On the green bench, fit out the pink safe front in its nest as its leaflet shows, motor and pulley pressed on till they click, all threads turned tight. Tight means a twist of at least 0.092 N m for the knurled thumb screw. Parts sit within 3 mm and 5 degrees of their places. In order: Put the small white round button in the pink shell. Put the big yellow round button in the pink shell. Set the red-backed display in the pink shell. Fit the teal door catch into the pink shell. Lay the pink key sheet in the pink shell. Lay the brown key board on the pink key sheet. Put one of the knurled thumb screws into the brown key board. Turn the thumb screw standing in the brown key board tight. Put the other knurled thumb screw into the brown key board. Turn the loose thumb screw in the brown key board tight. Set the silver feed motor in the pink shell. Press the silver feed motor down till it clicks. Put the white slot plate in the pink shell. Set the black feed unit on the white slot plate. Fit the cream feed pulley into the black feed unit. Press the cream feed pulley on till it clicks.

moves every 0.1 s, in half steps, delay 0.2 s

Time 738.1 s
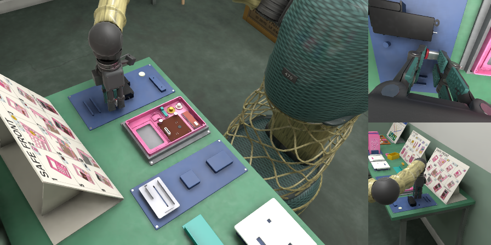C551 R462694423501600500546499411025e472621543

R500496500
R499492497
R492492493
R484494490
R479498489
R477500488e496504486
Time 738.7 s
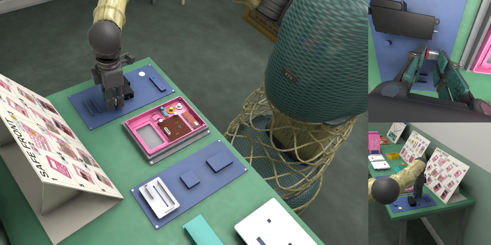C551 R460692422501600500546500411025e472621542

R482504490499500502500e496508488
R489504494
R497504497
R501504498500500500510
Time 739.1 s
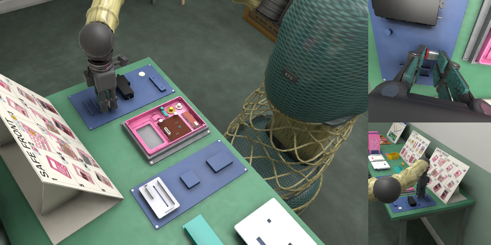C551 R456693420500600500546500411025e472622539

hold
hold
hold
R500498500
